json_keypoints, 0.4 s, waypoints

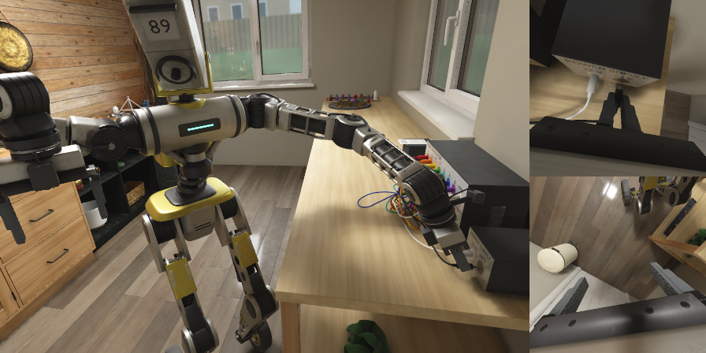R 314 -343 260, 0 0 -100, 0 100 0, 110. L 653 354 41, 36 34 -87, 69 -73 0, 12. Base. Camera 881 -295 507, -78 49 -38, 56 83 -6
{"right": {"points": [314.1, -343.2, 379.9, 314.1, -408.3, 260.0, 314.2, -278.3, 259.9]}, "left": {"points": [609.8, 314.0, 145.9, 663.8, 342.6, 41.3, 641.7, 366.0, 41.3]}, "base": [0.0, 0.0, 0.000]}

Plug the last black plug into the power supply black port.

{"right": {"points": [314.1, -343.6, 379.7, 314.1, -408.7, 259.7, 314.2, -278.7, 259.7]}, "left": {"points": [620.6, 323.5, 145.8, 670.8, 356.4, 41.4, 657.0, 371.0, 41.3]}}
